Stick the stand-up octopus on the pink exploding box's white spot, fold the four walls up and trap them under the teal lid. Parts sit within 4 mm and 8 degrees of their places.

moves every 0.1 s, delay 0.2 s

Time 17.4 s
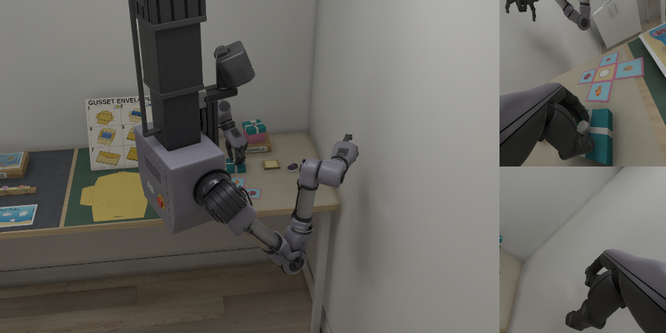C533 R577764662532573560520433572063t515505624i522542564m505625621r489538558l473536555e530820604 L484838775503600497439504579030t512481624i522437625m505435625r488457555l472460551e407799750

hold
hold
hold
L500486500500499500500t502497500i501494500m500497500r500502508l501502506
L502472500500497500500t502500500i501490500m500493500
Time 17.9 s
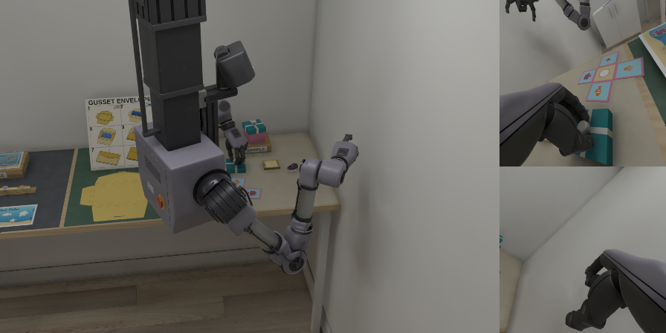C533 R577764662532573560520433572063t515505624i522542564m505625621r489538558l473536555e530820604 L484838775503600497439504579026t513478625i522438625m505435626r488457555l472460551e407799750

L507467500501491499500t502501500m500493500
L513469499501485499500r500501505l500501504
L515472498501482499500
L515475499502481499500t500501500
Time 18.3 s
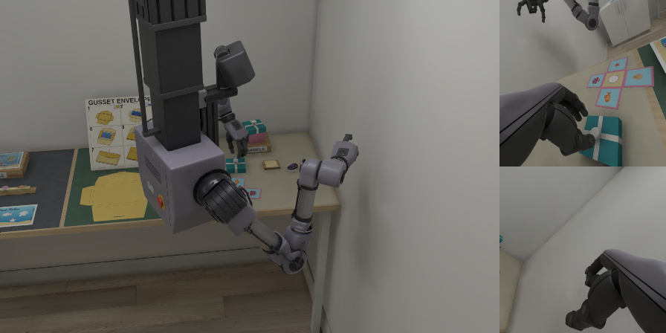C533 R577764662532573560520433572063t515505624i522542564m505625621r489538558l473536555e530820604 L487825775503600499429503571035t515478625i523428625m505428626r489460564l473462557e403792754

L515478499502482499500l500500501
L515480499502482499500
L516482499502481499500
L515485499502481499500
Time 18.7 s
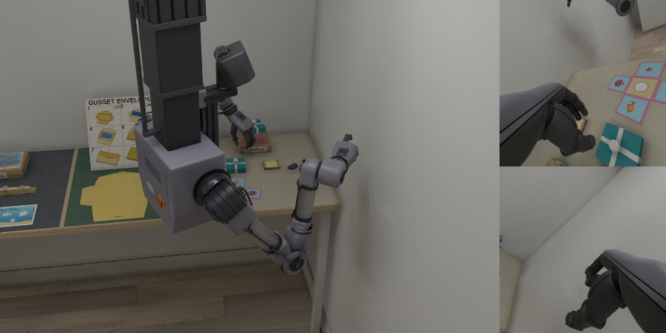C533 R577765662532573560520433572063t515505624i522542564m505625621r489538558l473536555e530820604 L494815775504600503412502548036t515479625i523428625m505428626r489460566l473463559e400787756

L515487499502481499500
L515490499502482500500
L516492498502482500500
L516493498502482499500
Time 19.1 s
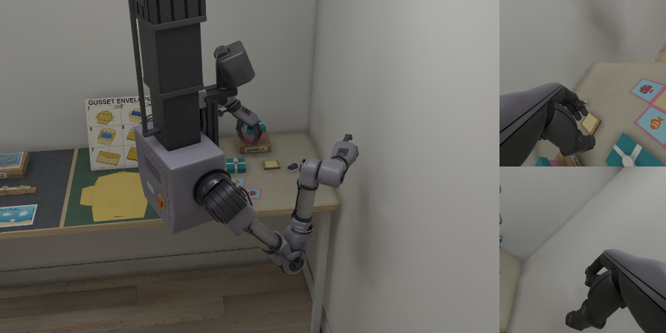C533 R577765662532573560520433572063t515505624i522542564m505625621r489538558l473536555e530820604 L500809775503600507402502522036t515479625i523428625m505428626r489460566l473462559e405793754

L515494499502482499500
L514496499502482500500
L515497499502481500500
L516498499502481500500
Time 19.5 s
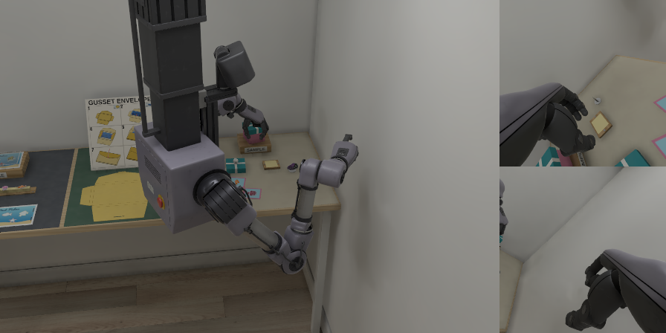C533 R577765662532573560520433572063t515505624i522542564m505625621r489538558l473536555e530820604 L506807774503600510400503498036t515479625i523428625m505428626r489460566l473462559e415803750

L516499499502482500500
L515499499503482500500
L515500499503482501500
L515501498502482501500
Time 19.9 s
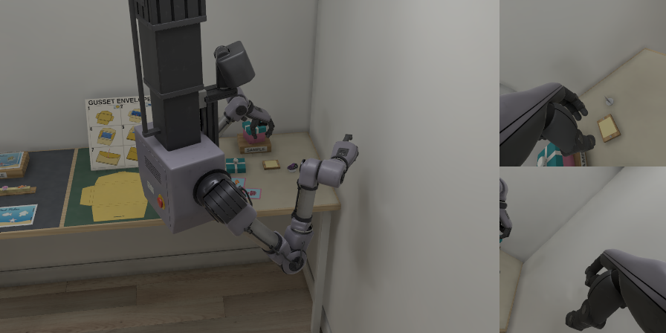C533 R577764662532573560520433572063t515505624i522542564m505625621r489538558l473536555e530820604 L513806774501599512405504470036t515479625i523428625m505428626r489460566l473462559e436815738

L515501499502482500500
L515502499503482500500
L516503499503482501500
L516503499503482501500
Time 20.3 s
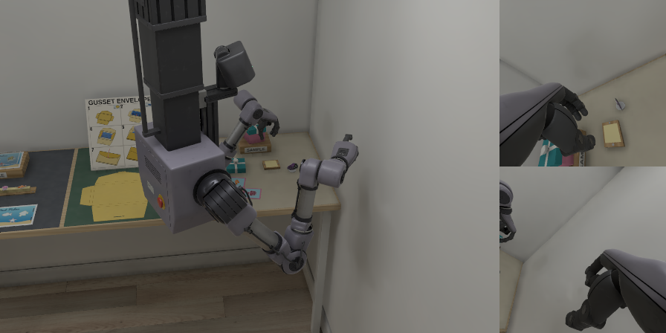C533 R577764662532573560520433572063t515505624i522542564m505625621r489538558l473536555e530820604 L520806774497599515419506442036t515479625i523428625m505428626r489460566l473462559e460820720

L516503499503482500500
L516505499502481500500
L516505500502481501500
L515506500503482500500
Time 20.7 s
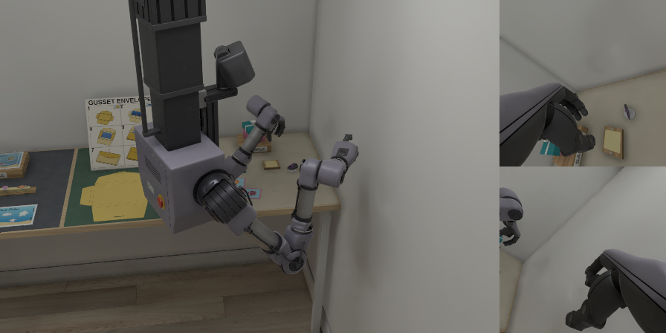C533 R577765662532573560520433572063t515505624i522542564m505625621r489538558l473536555e530820604 L526807773493598516438508422036t515479625i523428625m505428626r489460566l473462559e473818708

L515507499503482500500
L515509499502482500500
L516510500502482500500
L516511500502481499500
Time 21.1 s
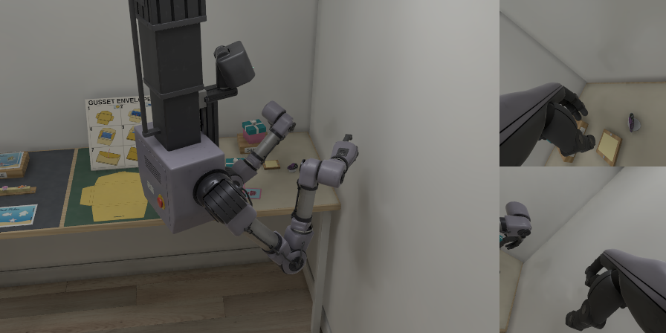C533 R577765662532573560520433572063t515505624i522542564m505625621r489538558l473536555e530820604 L532810773488598516459510409036t515479625i523428625m505428626r489460566l473462559e479815703

L515514499502481499500
L515516499502482500500
L515517500502482500500
L515517500502482499500
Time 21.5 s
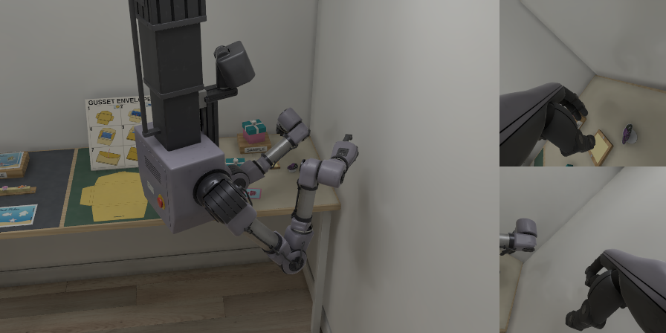C533 R577764662532573560520433572063t515505624i522542564m505625621r489538558l473536555e530820604 L539815773485598515486513402036t515479625i523428625m505428626r489460566l473462559e485811700

L514516500502483499500
L512513500502486500500
L507507500501491500500
hold
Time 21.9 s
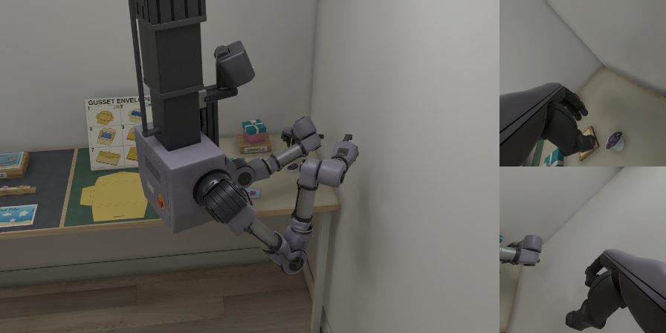C533 R577764662532573560520433572063t515505624i522542564m505625621r489538558l473536555e530820604 L545822773481597514512516402036t515479625i523428625m505428626r489460566l473462559e490805701

L500501500
hold
L500500500
hold
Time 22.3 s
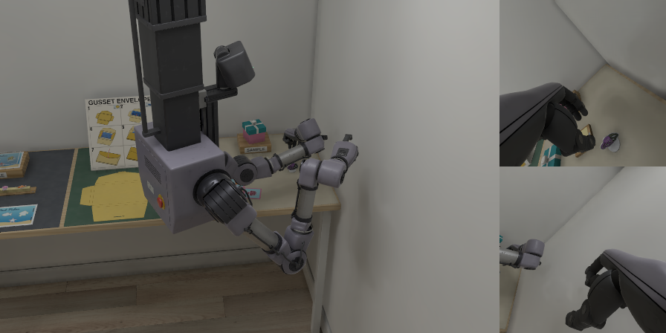C533 R577764662532573560520433572063t515505624i522542564m505625621r489538558l473536555e530820604 L546823773480597513517516403036t515479625i523428625m505428626r489460566l473462559e492802702

L500501500t500497500i500501500m500503500
L499509499500501500500t500494500i500504500m500506500
L498519497500502499500
L498524497500502499500t500495500i500504500m500506500
L499526497t500495500i500504500m500506500
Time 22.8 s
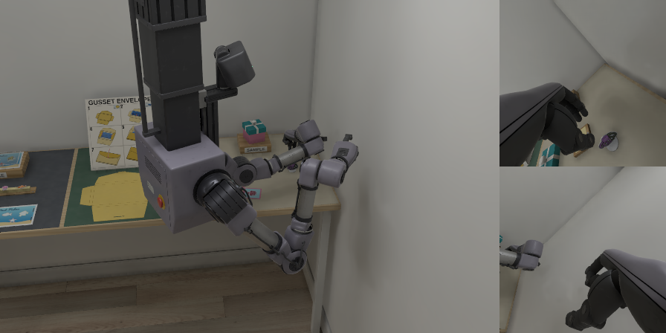C533 R577764662532573560519433572063t515505624i522542564m505625621r489538558l473536555e530820604 L546826773481597513516516403029t515475625i523430625m505432626r489460566l473462559e492802701

L499522499500501500500t500495500i500504500m500506500
L500519500t500495500i500504500m500506500
L500516500t500495500i500504500m500506500
L500514500t500495500i500504500m500506499
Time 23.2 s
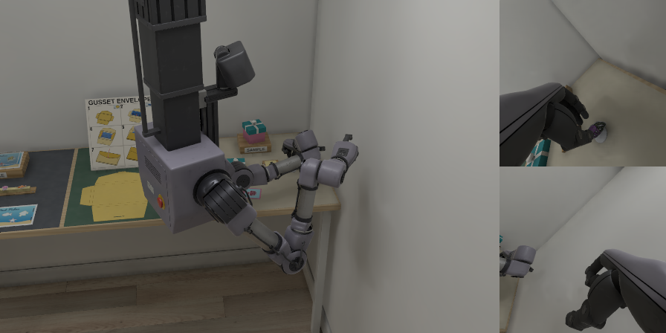C533 R577764662532573560520433572063t515505624i522542564m505625621r489538558l473536555e530820604 L545837772482597514514516402015t515468625i522436625m505440626r489460566l473462559e489807699

L500508500t500495500i500505500m500506499
L500503500t500495500i500505500m500506500
Lt500495500i500505500m500504500
Lt500495500i500505500
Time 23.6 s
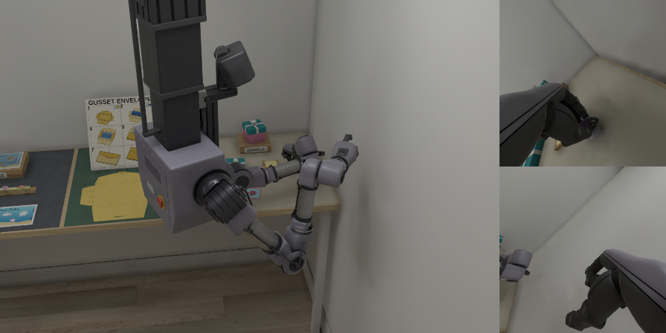C533 R577764662532573560520433572063t515505624i522542564m505625621r489538558l473536555e530820604 L545841772482597514514516402003t515462625i521441625m505447625r489460566l473462559e488808699

Lt500499500i500505500
Lt500495498i500502499m500503499
Lt501487495i500505497m500506497r500499498l500500498
Lt502480492i499508496m500509495r500500497
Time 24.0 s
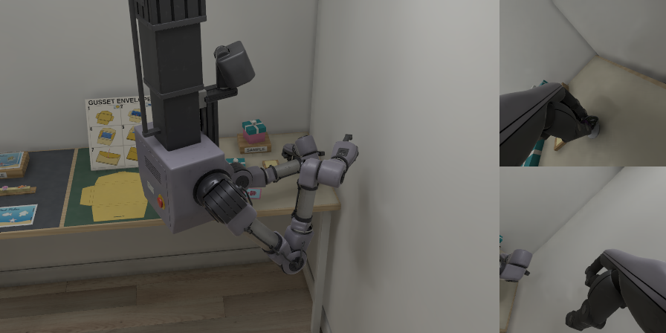C533 R577764662532573560520433572063t515505624i522542564m505625621r489538558l473536555e530820604 L545841772482597514514516402000t515461625i521444626m505448626r489460566l473462559e488808699

Lt502479491i499510496m500510494r500500497l500500497
Lt502486495i499507498m500506497r500500497
Lr500500497l500500498
Li499508497r500500497l500500498
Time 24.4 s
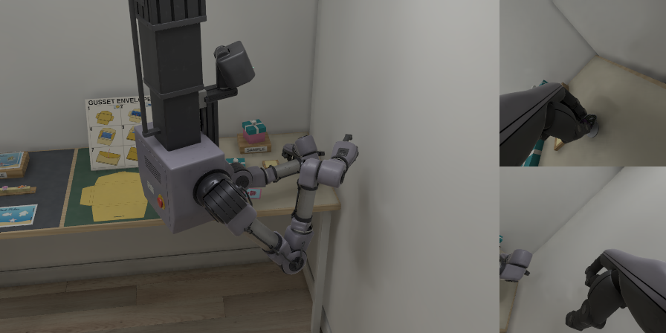C533 R577764662532573560520433572063t515505624i522542564m505625621r489538558l473536555e530820604 L545841772482597514514516402000t515458624i521444625m505450625r489460563l473462557e488808699

L500498500r500500497l500500498
L500487499500502500500
L500476498500505500500r500499497l500499498
L500478496500511500500
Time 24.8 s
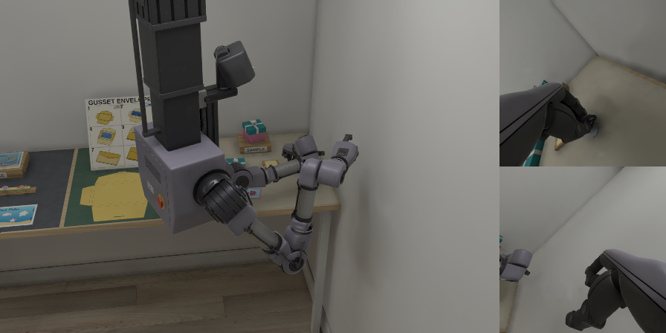C533 R577764662532573560520433572063t515505624i522542564m505625621r489538558l473536555e530820604 L545839771482597514513516402000t515458624i521444625m505450625r489460559l473462554e488808699

L500486495500516500500
L500491494500518500500t501486495m500506497r500499499l500499498
L500493493500518500500t502484493i499509496m500507496
L500494493499518500500t502482493i499510496m500508496r500499499l500499499
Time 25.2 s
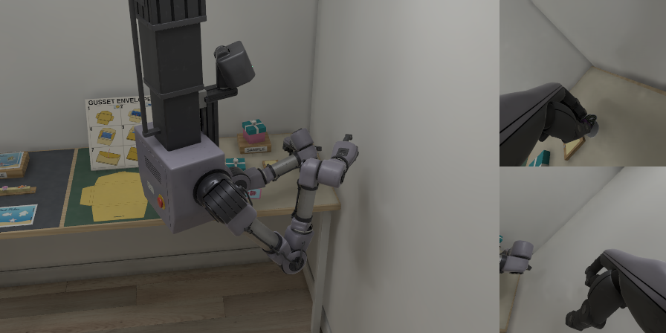C533 R577765662532573560520433572063t515505624i522542564m505625621r489538558l473536555e530820604 L545831770485597517496516401000t515458624i521444625m505450625r488459557l473461553e486811696

L500495493499518500500t502481492i499511496r500499499l500499499
L501495494500519500500
L501494494500519500500
L500494494499518500500
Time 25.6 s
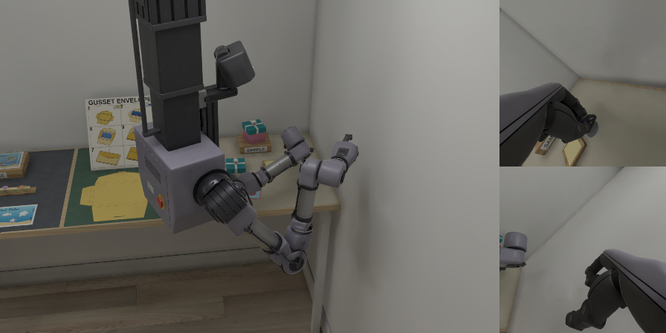C533 R577764662532573560520433572063t515505624i522542564m505625621r489538558l473536555e530820604 L546829767491598520465516408000t515458624i521444625m505450625r488457556l472460551e481817691

L500494494499518500500t502484494i499509496m500507496
L500495494500518500500t501487496i499508497m500506497
L500495494500516500500
L500497496499510500500
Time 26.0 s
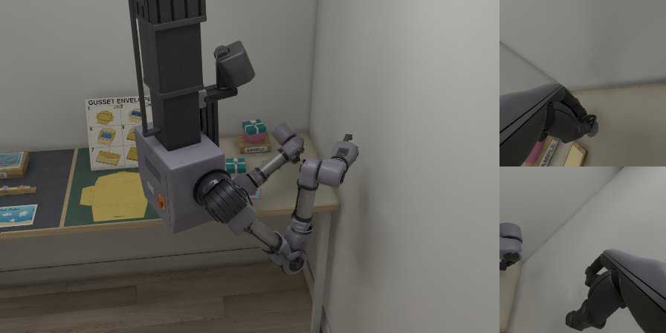C533 R577764662532573560520433572063t515505624i522542564m505625621r489538558l473536555e530820604 L546826764495598521444515419000t515458624i521444625m505450625r488457556l472460550e478819690

Lt502487495
hold
hold
B496500503
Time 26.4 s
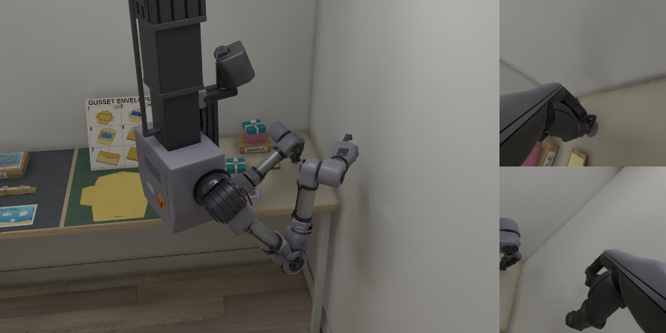C533 R577764662532573560520433572063t515505624i522542564m505625621r489538558l473536555e530820604 L546825763498598521434515426000t515458624i521444625m505450625r488457556l472460550e477820691

B486499511
B472499522
B458498532
B447497539
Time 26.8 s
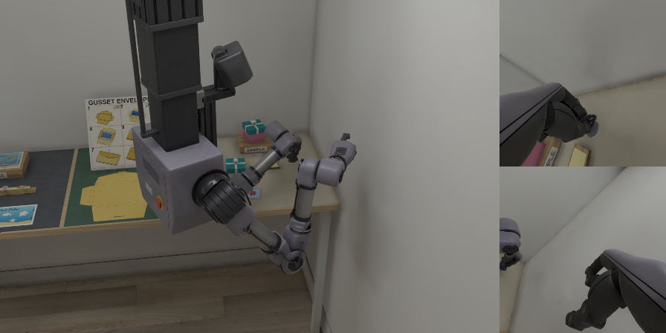C533 R574764663531573561518433572063t515505624i522542564m505625621r489538558l473536555e528820604 L541825763498598521436515425000t515458624i521444625m505450625r488457556l472460550e474820690

B442496544
B442495544
B445495543
B453497536
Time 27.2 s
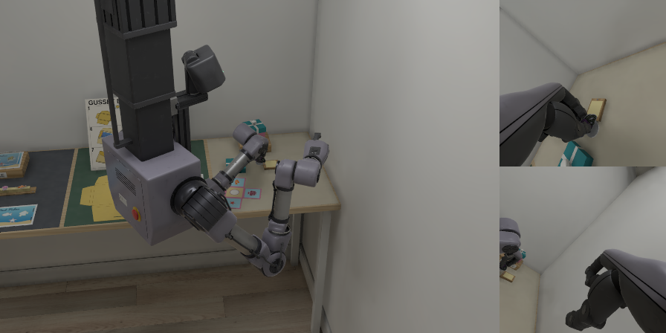C533 R547764665523573564508433574063t515505624i522542564m505625621r489538558l473536555e509820601 L500825760495598520447514417000t515458624i521444625m505450625r488457556l472460550e442820677

B464498528
B478499517
hold
hold
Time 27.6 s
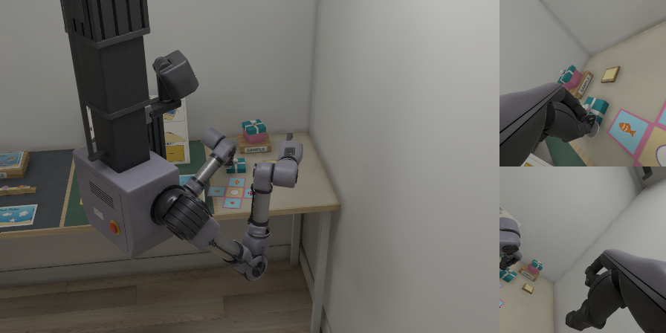C533 R529765664517574566502433574063t515505624i522542564m505625621r489538558l473536555e497820597 L474826754493598520454514412000t515458624i521444625m505450625r488457556l472460550e424820668

hold
hold
hold
hold
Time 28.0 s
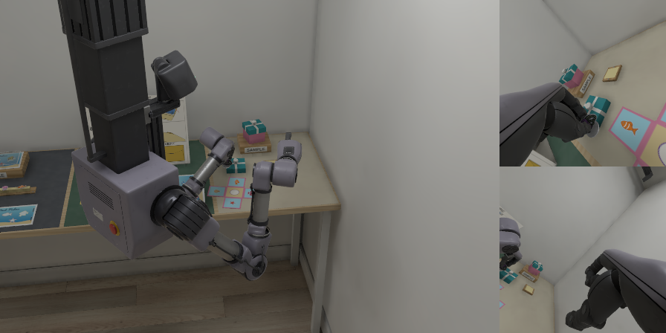C533 R530764664517573566502433574063t515505624i522542564m505625621r489538558l473536555e498820597 L475825755493598520454514412000t515458624i521444625m505450625r488457556l472460550e425820668

hold
R505513508498500507500 L502501495500508500500
R510526515496499515500 L503502490500515500500
R512532517496499518500 L503502489500518500500
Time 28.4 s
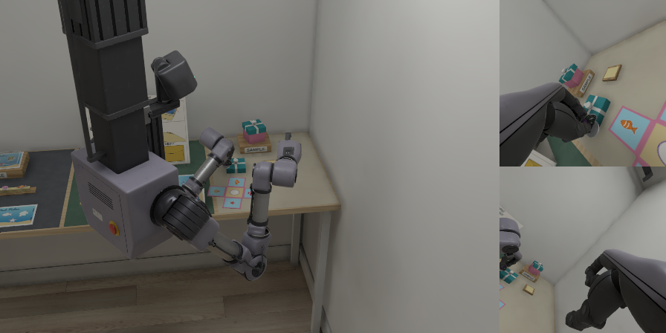C533 R530765665516574566502433574063t515505624i522542564m505625621r489538558l473536555e498820597 L475825755493598520453514413000t515458624i521444625m505450625r488457556l472460550e425820668

R513532517496499517500 L504502489499518500500
R513532518496499517500 L504501488499518499500
R513531518496500517500 L504501489499518499500t501487495m500505497
R512532517496500517500 L504502489499519500500
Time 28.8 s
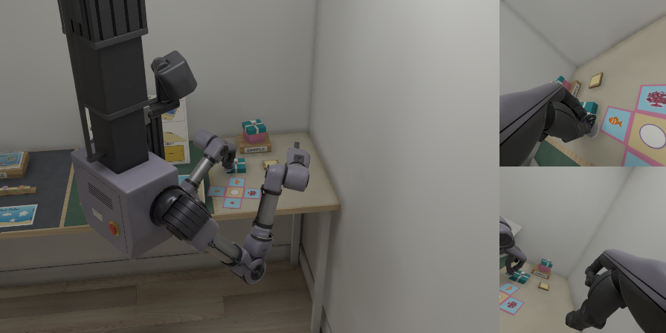C533 R535781673492580560519442579063t515505624i522542564m505625621r489538558l473536555e497821594 L477826749500598521429514431000t515458624i521444625m505450625r488457556l472460550e421823666

R512531517496500517500 L504502489499518500500t501485494i499510496m500506497
R513531517496499517500 L503502489499518499500t501486495
R512531518496499517500 L504502489499518499500t501487495i499509496m500505497
R512532518496500517500 L504502489499518500500m500506497
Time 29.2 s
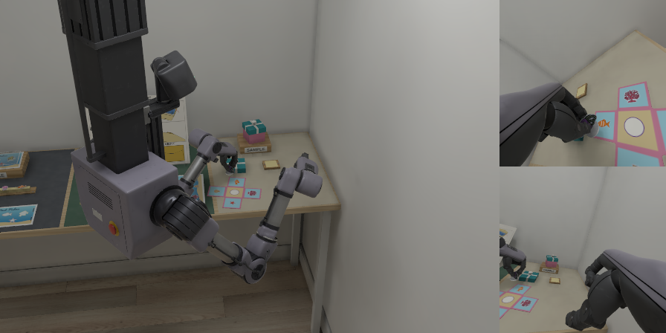C533 R539795680470578555532454583063t515505624i522542564m505625621r489538558l473536555e498820595 L479827744505598519413514453000t515458624i521444625m505450625r488457556l472460550e417824668

R512532518496500517500 L504502489499518500500t501484493i499510496m500507496
R512532517496500517500 L504502489499518499500t502482493i499511496
R513532517496500517500 L503502489499518499500t501484494i499510497
R512532517496500516500 L503502490499517500500t502483493i499511496
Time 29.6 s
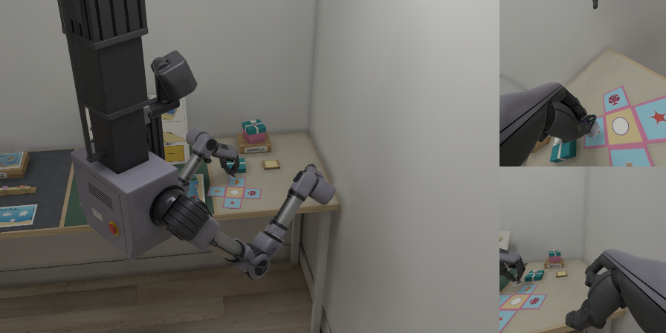C533 R544809688449571549542470586063t515505624i522542564m505625621r489538558l473536555e501817598 L481828739511598516403514478000t515458624i521444625m505450625r488457556l472460550e414825671

R512532517496499516500 L504502490499517500500t502482492m500508496
R513534518496499517500 L505502489499518500500t501487495i499508496m500505497
R512531516496500516500 L504502490499518500500t501486494i499509496m500506497
R507520510497501510500 L503506492499514499500t502483494i499510496m500507497
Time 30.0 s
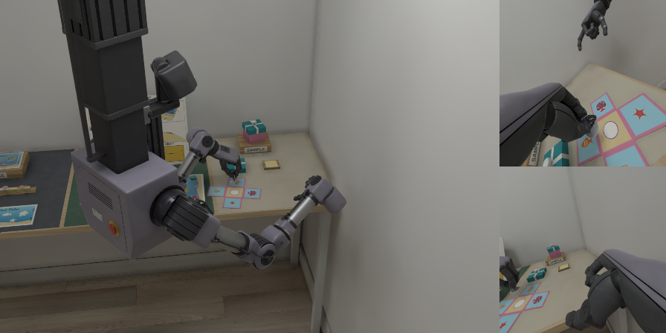C533 R548822696432558545546486588063t515505624i522542564m505625621r489538558l473536555e507809604 L483829734514598512401514504000t515458624i521444625m505450625r488457556l472460550e412824675

L502509495499509499500t502481493i499511496m500508496
L500508496499505500500t501487495i499508497m500505497
Li499509497
R500500501
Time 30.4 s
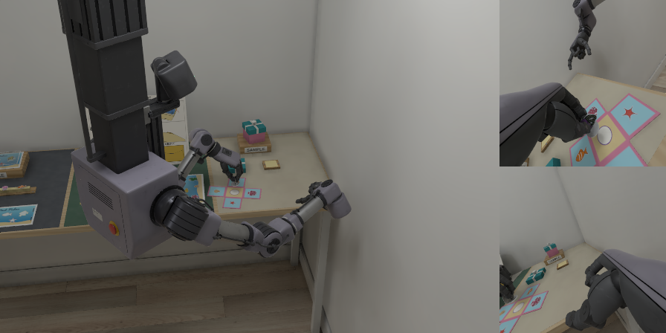C533 R550827698427553544547493588063t515505624i522542564m505625621r489538558l473536555e509805607 L484832731516598509403515520000t515458624i521444625m505450625r488457556l472460550e411824678

hold
hold
hold
L500506500500504502500
L500513500500509503500
